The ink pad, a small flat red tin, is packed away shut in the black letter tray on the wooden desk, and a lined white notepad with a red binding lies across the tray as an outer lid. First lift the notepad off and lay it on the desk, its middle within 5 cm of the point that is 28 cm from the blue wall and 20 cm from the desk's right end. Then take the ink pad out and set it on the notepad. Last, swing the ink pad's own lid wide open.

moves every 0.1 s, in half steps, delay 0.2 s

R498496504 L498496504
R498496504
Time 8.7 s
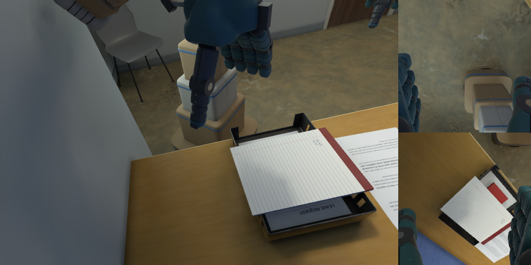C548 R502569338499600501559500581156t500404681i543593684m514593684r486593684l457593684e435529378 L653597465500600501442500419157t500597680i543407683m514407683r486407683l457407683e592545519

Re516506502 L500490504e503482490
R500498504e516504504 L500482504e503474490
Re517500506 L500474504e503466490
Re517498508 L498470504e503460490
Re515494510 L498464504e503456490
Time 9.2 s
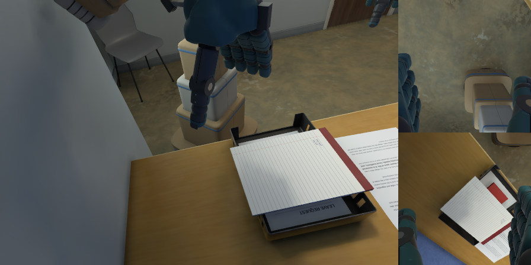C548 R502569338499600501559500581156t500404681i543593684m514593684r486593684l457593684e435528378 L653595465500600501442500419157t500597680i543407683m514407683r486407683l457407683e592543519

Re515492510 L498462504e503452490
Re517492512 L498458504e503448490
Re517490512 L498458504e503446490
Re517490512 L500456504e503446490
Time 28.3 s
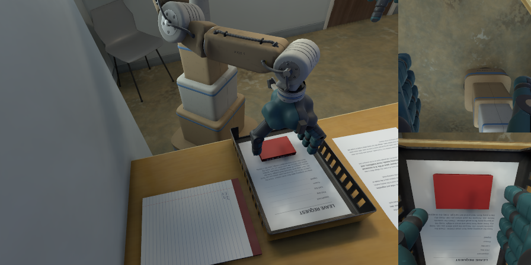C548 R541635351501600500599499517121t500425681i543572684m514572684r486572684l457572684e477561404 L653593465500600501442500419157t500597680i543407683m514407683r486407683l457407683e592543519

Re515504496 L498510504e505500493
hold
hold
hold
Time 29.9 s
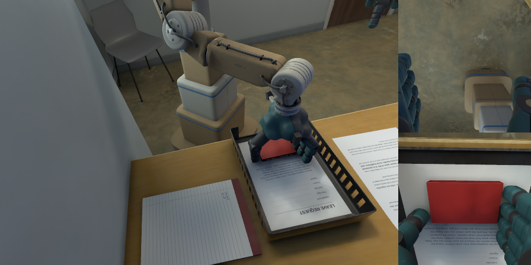C548 R540646352500600500599500516117t500427680i543570684m514570684r486570684l457570684e479565406 L652597465500600501442500419157t500597680i543407683m514407683r486407683l457407683e591546519

hold
R498498504500500500500
R498494504
hold
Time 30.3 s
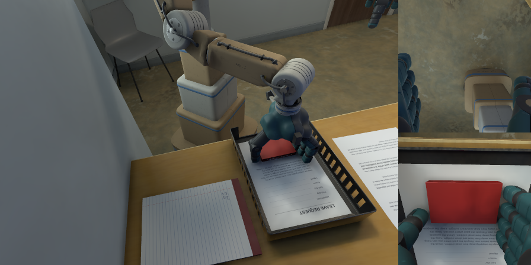C548 R541646352500600500599500516118t500426680i543570684m514570684r486570684l457570684e479564406 L653597465500600501442500419157t500597680i543407683m514407683r486407683l457407683e591545519

hold
hold
hold
Rt500503500i500498500m500498500r500498500l500498500
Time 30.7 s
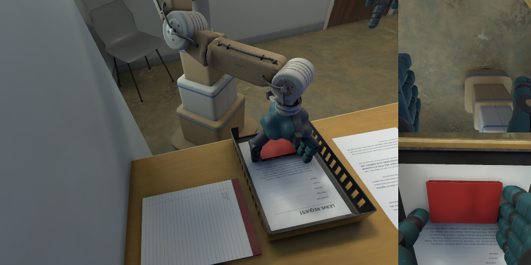C548 R541646352500600500599500516118t500426680i543570684m514570684r486570684l457570684e479565406 L653597465500600501442500419157t500597680i543407683m514407683r486407683l457407683e591546519

Rt500509500i500492500m500492500r500492500l500492500
Rt500512500i500488500m500488500r500488500l500488500
Rt500504500i500499500m500499500r500499500l500499500
Rt500508501i500498500m500498500r500498500l500498500
Rt500513501i500496500m500496500r500496500l500496500
R498494504496500500500
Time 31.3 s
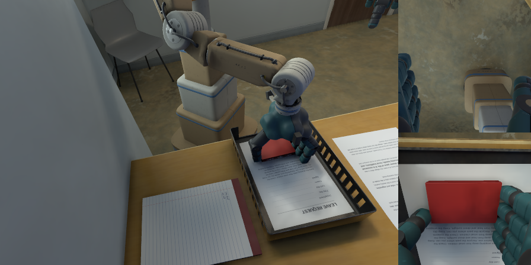C548 R541646352500600500599500516107t500432680i543564684m514564684r486564684l457564684e479565406 L653597465500600501442500419157t500597680i543407683m514407683r486407683l457407683e591546519

R497490508484500498500
R497484512472500497500
R496480516466500494500
R498480518465500494500
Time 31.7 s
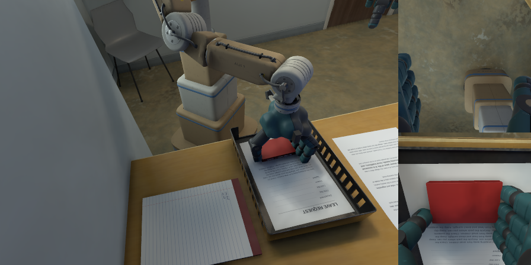C548 R541645352500600495599500516104t500433680i543564684m514564684r486564684l457564684e477567408 L653597464500600501442500419157t500597680i543407683m514407683r486407683l457407683e591546519

R498484516464500496500
R498486516464500496500
R498488514462500495500
R496492514460500495500
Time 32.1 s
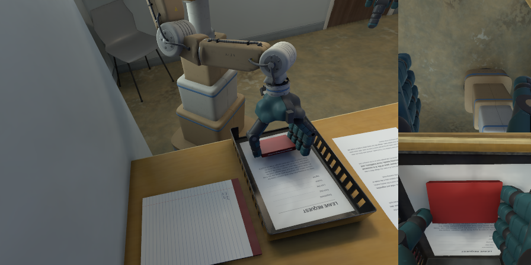C548 R540642354505595470599500516104t500433680i543564684m514564684r486564684l457564684e469576422 L652597465500600501442500419157t500597680i543407683m514407683r486407683l457407683e592545519

R496500514462500495500
R497506512466500496500
R497506508478500497500
R496504503
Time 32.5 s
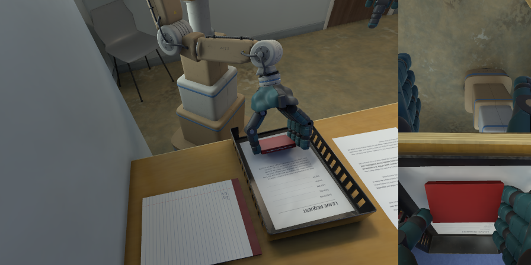C548 R540640356508584446599500516104t500433680i543564683m514564683r486564683l457564683e466582439 L653597465500600501442500419157t500597680i543407683m514407683r486407683l457407683e592545519

R498494502
R498482500
R498470500
R498466502
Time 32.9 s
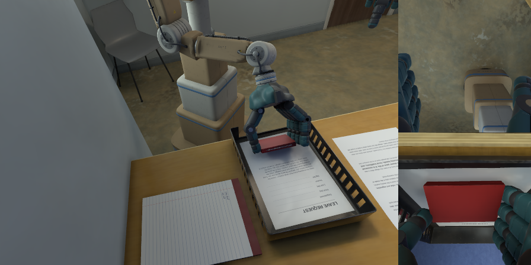C548 R540640357510578439599499516104t500433680i543564683m514564683r486564683l457564683e465584445 L653597465500600501442500419157t500597680i543407683m514407683r486407683l457407683e592545519

R498478504
hold
hold
hold
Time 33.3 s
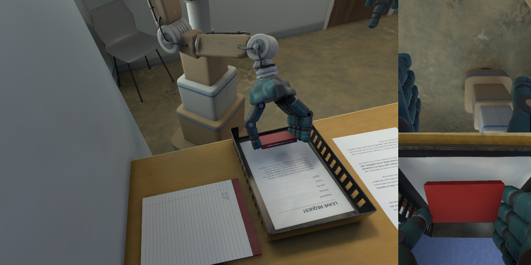C548 R540635357510578438599500516104t500433680i543564683m514564683r486564683l457564683e465584445 L653597465500600501442500419157t500597680i543407683m514407683r486407683l457407683e592545519

hold
hold
R481476492510502501500t500516500i500494500m500494500r500494500l500494500
R460454481520502502500
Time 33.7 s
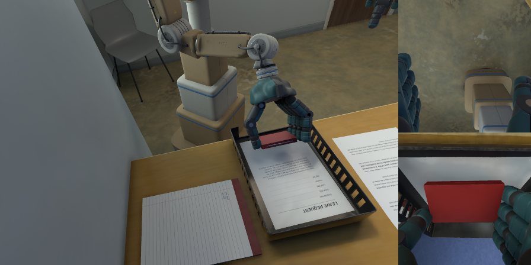C548 R540635357509578438599500516104t500433680i543564683m514564683r486564683l457564683e465584445 L653597465500600501442500419157t500597680i543407683m514407683r486407683l457407683e592545519

R446442465528502501500t500516500
R435446456532502502500t500516500i500493500m500493500r500493500
R428456445530502504500
R423472436522502505500
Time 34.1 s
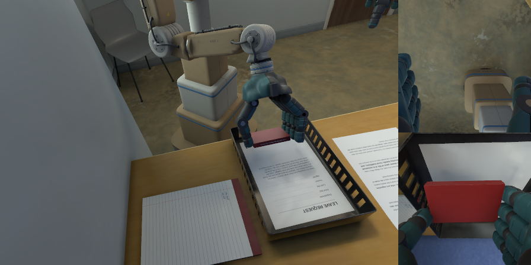C548 R531626352508587451599499514103t500434680i543564683m514564683r486564683l457564683e459581433 L653597465500600501442500419157t500597680i543407683m514407683r486407683l457407683e592545519

R420486430518502504500
R420494428516500502500
R422498426516500502500
R422498426516500502500
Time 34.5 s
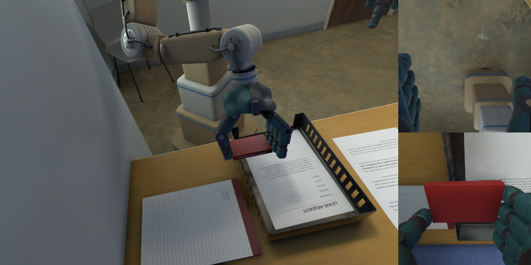C548 R515623338505594465599500513103t500434680i543564683m514564683r486564683l457564683e445570410 L652597464500600501442500419157t500597680i543407683m514407683r486407683l457407683e592545519

R424498428514500502500
R424498430514500504500
R426502431514500504500
R427508435514500502500
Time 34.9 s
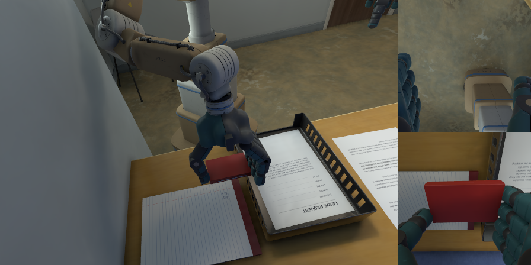C548 R498624322503597477599500514103t500434680i543564683m514564683r486564683l457564683e436557396 L652597464500600501442500419157t500597680i543407683m514407683r486407683l457407683e592545519

R436522448510502501500
R450536464508502503500
R466550482504500502500
R478556495502500502500
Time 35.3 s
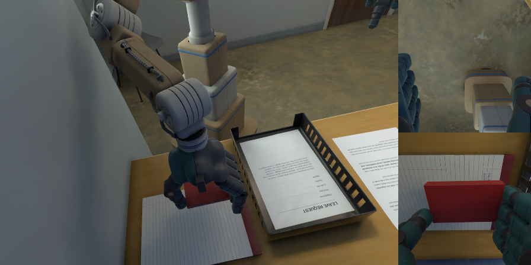C548 R482630307502599488599500513103t500434680i543564683m514564683r486564683l457564683e441548387 L652597464500600501442500419157t500597680i543407683m514407683r486407683l457407683e592545520

R483550504
R493534505500500500500
R495524505
R499516506
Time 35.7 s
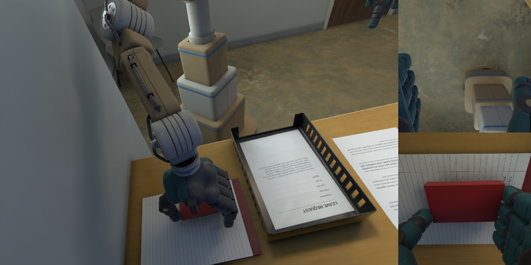C548 R479641306501600491599500513103t500434680i543564683m514564683r486564683l457564683e449548386 L653597465500600501442500419157t500597680i543407683m514407683r486407683l457407683e592545520

R501506508498500502500
R499498506
R497496506
hold
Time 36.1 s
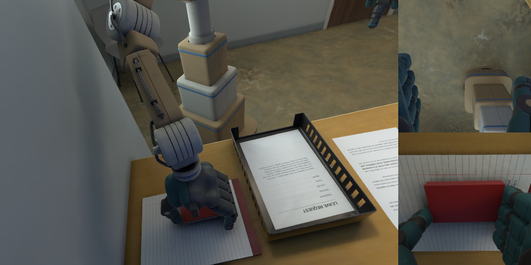C548 R479644306501600490599500513103t500434680i543564683m514564683r486564683l457564683e451549386 L653597465500600501442500419157t500597680i543407683m514407683r486407683l457407683e592545520

Rt500512500i500495500m500495500r500495500l500495500
Rt500504500i500498500m500498500r500498500l500498500
Rt500499500i500501500m500501500r500501500l500501500
Rt500499500i500501500m500501500r500501500l500501500
Rt500499500i500502500m500502500r500502500l500502500
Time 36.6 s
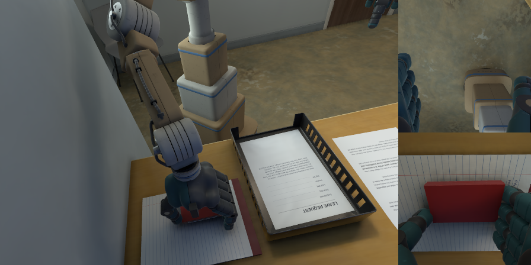C548 R479644306501600490599500513104t500434680i543564683m514564683r486564683l457564683e451549386 L653597465500600501442500419157t500597680i543407683m514407683r486407683l457407683e592545519

Rt500498500i500503500m500503500r500503500l500503500
Rt500496500i500505500m500505500r500505500l500504500
Rr500503500l500503500
Ri500504500m500502500
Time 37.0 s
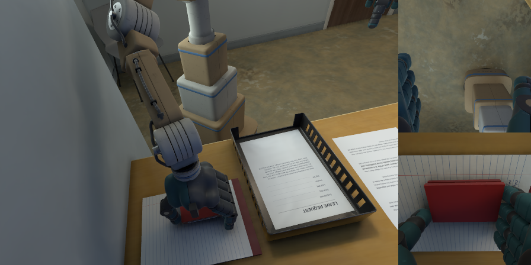C548 R479644306501600490599500513108t500432680i543566683m514566683r486566683l457566683e451549386 L652597465500600501442500419157t500597680i543407683m514407683r486407683l457407683e592545519

Rt500499500i500503500
R499496510t500497500i500505500m500502500r500502500l500502500
R494494530t500495500i500507500m500504500r500504500l500504500
R492492551500498500500i500507500m500503500r500503500l500503500
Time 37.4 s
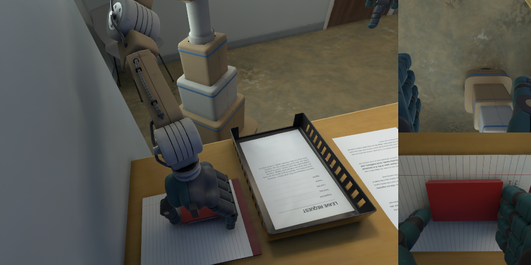C548 R479644306501600490599500513115t500429680i543569683m514569683r486569683l457569683e450549386 L653597465500600501442500419157t500597680i543407683m514407683r486407683l457407683e592545519

R489494555506490501500t500497500i500503500
R490496549512484501500i500501500
R495498538514482502500i500500501
R497500528512486501500i500499500
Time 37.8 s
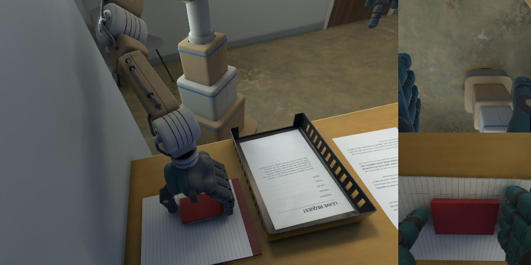C548 R477644317501600494598500520121t500425680i543573683m514573683r486573683l457573683e440553391 L652597465500600501442500419157t500597680i543407683m514407683r486407683l457407683e592545520

R498498516
R499494508502498500500
hold
hold
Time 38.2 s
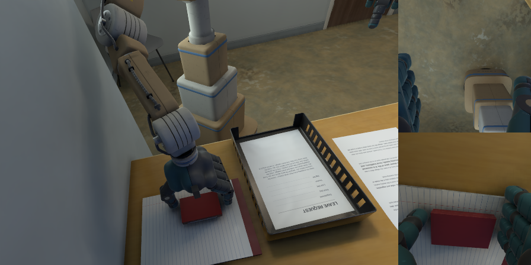C548 R477645320500600500596500526121t500425680i543572683m514572683r486572683l457572683e440553391 L653597464500600501442500419157t500597680i543407683m514407683r486407683l457407683e592545519

hold
hold
R500496504
hold
R499496506
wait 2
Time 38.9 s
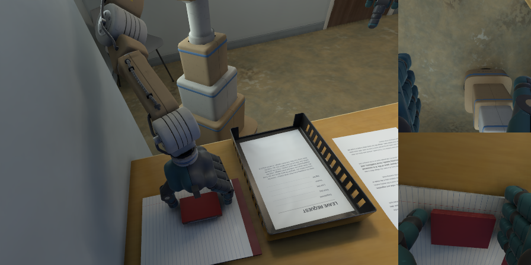C548 R477645320500600500596500526121t500425680i543572683m514572683r486572683l457572683e440553391 L653597465500600501442500419157t500597680i543407683m514407683r486407683l457407683e592545519

hold
R502496502t500501500i500499500m500499500r500499500l500499500
R502498502500498500500t500502500
Ri500497500m500497500r500497500l500497500
Rt500505500i500494500m500494500r500494500l500494500
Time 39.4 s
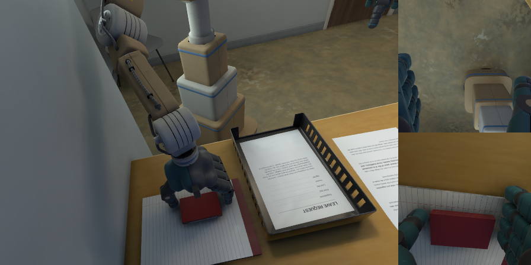C548 R477645320500600500596500527120t500426680i543572683m514572683r486572683l457572683e441553391 L653597465500600501442500419157t500597680i543407683m514407683r486407683l457407683e592545519

Rt500505500i500494500m500494500r500494500l500494500
Rt500505500i500494500m500494500r500494500l500494500
Rt500506500i500494500m500494500r500494500l500494500
Rt500506500
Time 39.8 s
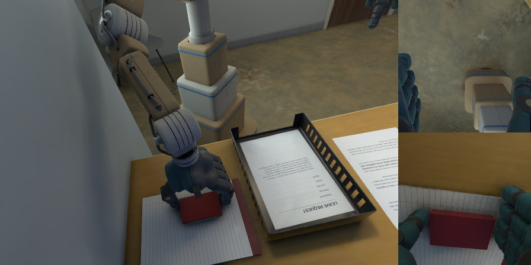C548 R477645320500600500596500527112t500429680i543567683m514567683r486567683l457567683e441553391 L653597465500600501442500419157t500597680i543407683m514407683r486407683l457407683e592545519

Rt500502500i500499500m500499500r500499500l500499500
hold
R500488502
R500480500
R500470498498500498500
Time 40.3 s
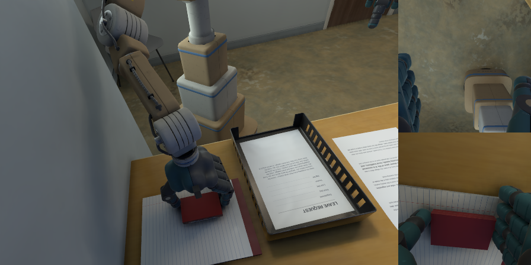C548 R477645320500600500596500527106t500431680i543563683m514563683r486563683l457563683e441553391 L653597465500600501442500419157t500597680i543407683m514407683r486407683l457407683e592545519

R501462494496500498500
R500456486490500499500
R503456478486500498500
R506460468484500498500
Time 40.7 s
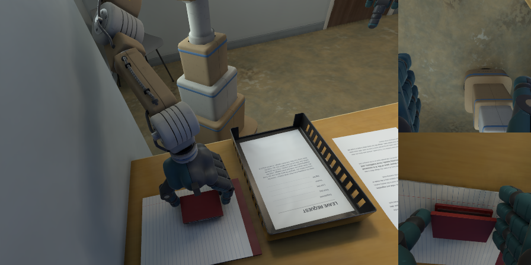C548 R478640319501600499596499527106t500431680i543563683m514563683r486563683l457563683e438552391 L653597465500600501442500419157t500597680i543407683m514407683r486407683l457407683e592545519

R505464460484500498500
R505474456484500496500
R508486453484500496500
R508496453484500498500
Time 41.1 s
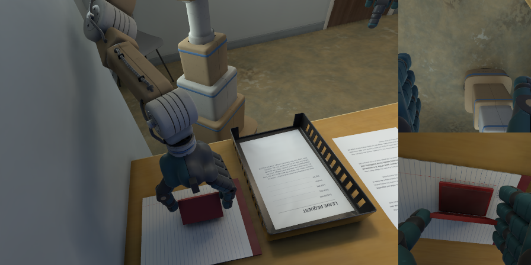C548 R479632310503599486596501527106t500431680i543563683m514563683r486563683l457563683e435549389 L653597465500600501442500419157t500597680i543407683m514407683r486407683l457407683e592545519

R507504457484500498500
R506510466
R505512474494500499500t500503500i500498500m500498500r500498500l500498500
R504508484
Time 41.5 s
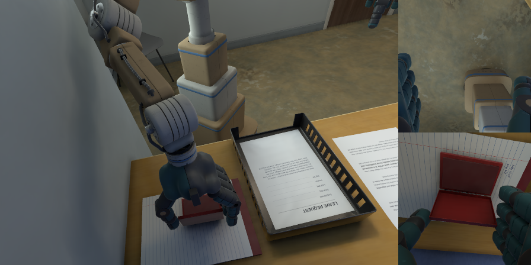C548 R480632300505597477596502527106t500431680i543563683m514563683r486563683l457563683e440548387 L653597465500600501442500419157t500597680i543407683m514407683r486407683l457407683e592545519

R501504494
hold
R500496504t500502501
hold
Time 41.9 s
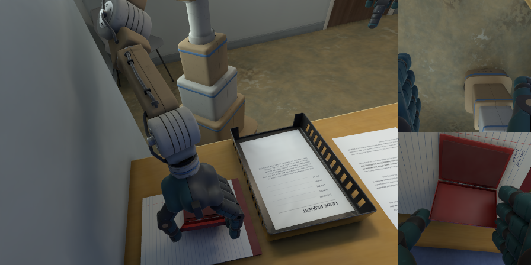C548 R481635295505597475596502527105t500432680i543563683m514563683r486563683l457563683e446547386 L653597464500600501442500419157t500597680i543407683m514407683r486407683l457407683e592545520

hold
Rt500502500
Rt500501500i500499500m500499500r500499500l500499500
Rt500499500i500501500m500501500r500501500l500501500
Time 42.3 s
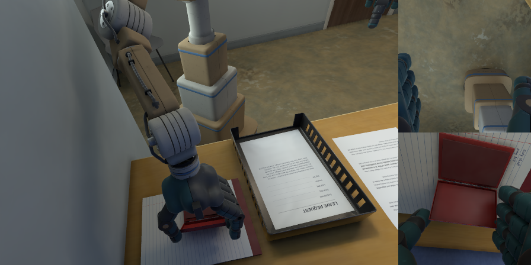C548 R481635295505597475596502527105t500432680i543563683m514563683r486563683l457563683e447547386 L652597465500600501442500419157t500597680i543407683m514407683r486407683l457407683e592545520

Ri500502500m500502500r500502500l500502500
Rt500498500i500503500m500503500r500503500l500503500
Rt500497500i500503500m500503500r500503500l500503500
Rt500494500i500507500m500507500r500507500l500507500
Ri500506500m500506500r500506500l500506500
Rt500497500i500504500m500504500r500504500l500504500
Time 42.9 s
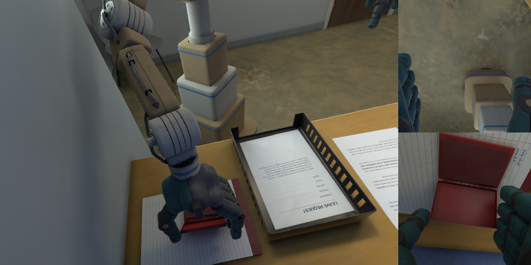C548 R481635295505597475596502527112t500429680i543567683m514567683r486567683l457567683e447547386 L653597465500600501442500419157t500597680i543407683m514407683r486407683l457407683e592545520

Rt500499500
R499490506t500498500i500503500m500503500r500503500l500503500
R501464506t500492500i500508500m500508500r500508500l500508500
R503436510i500508500m500508500r500508500l500508500
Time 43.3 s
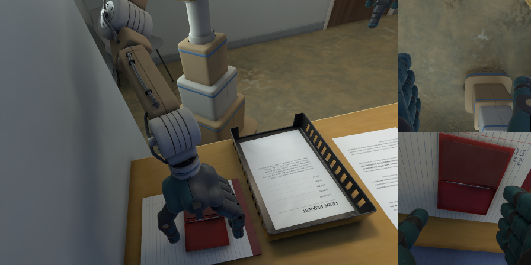C548 R482635295505597475596502527118t500426680i543570683m514570683r486570683l457570683e447547386 L653597465500600501442500419157t500597680i543407683m514407683r486407683l457407683e592545520

R510414519
R515410530
R515422528
R511444522
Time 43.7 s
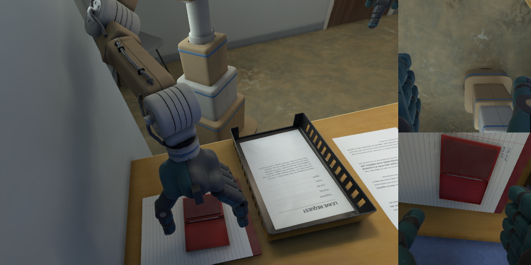C548 R483622298505597474596502527133t500419680i543578683m514578683r486578683l457578683e439546386 L652597465500600501442500419157t500597680i543407683m514407683r486407683l457407683e592545520

R507470511
R502488504
hold
hold
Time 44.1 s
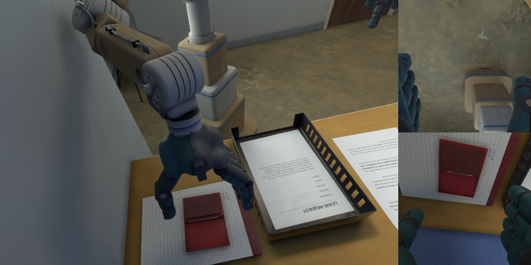C548 R486613301505597475596502527134t500418680i543578683m514578683r486578683l457578683e433543385 L653597465500600501442500419157t500597680i543407683m514407683r486407683l457407683e592545519

hold
hold
hold
hold
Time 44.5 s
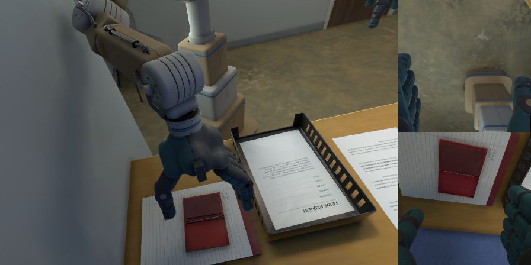C548 R486613301505597475596502527134t500418680i543578683m514578683r486578683l457578683e433543385 L652597465500600501442500419157t500597680i543407683m514407683r486407683l457407683e592545519

hold
hold
hold
hold
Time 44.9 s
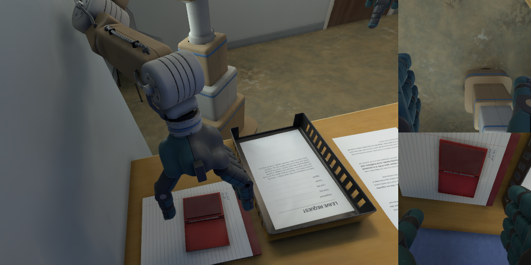C548 R486613301505597475596502527134t500418680i543578683m514578683r486578683l457578683e434543385 L653597465500600501442500419157t500597680i543407683m514407683r486407683l457407683e592545519

done
